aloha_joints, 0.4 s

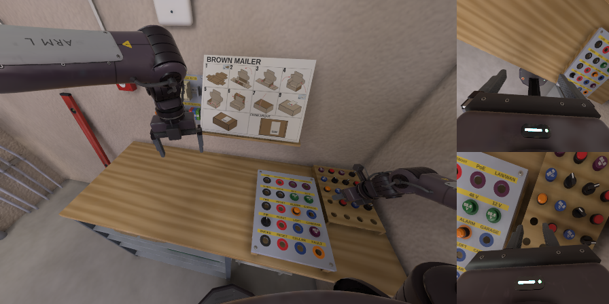R joints 70 99 -100 94 -39 4 -97, 397 -571 119, 37 2 -93, 5 -100 0, 40. L joints 132 13 -120 86 -75 41 157, 513 65 401, 0 0 -100, 0 -100 0, 110. Torso joints 868. Base. Camera 136 -18 734, 71 -13 -69, -18 -98 0
[2.296, 0.235, -2.088, 1.498, -1.317, 0.720, 2.739, 1.00, 1.222, 1.723, -1.737, 1.635, -0.682, 0.071, -1.691, 0.36, 0.868, 0.000, 0.000, 0.000]

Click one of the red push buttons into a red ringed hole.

[2.297, 0.237, -2.088, 1.500, -1.317, 0.720, 2.740, 1.00, 1.175, 1.636, -1.726, 1.385, -0.706, 0.277, -2.008, 0.36, 0.868, 0.000, 0.000, 0.001]
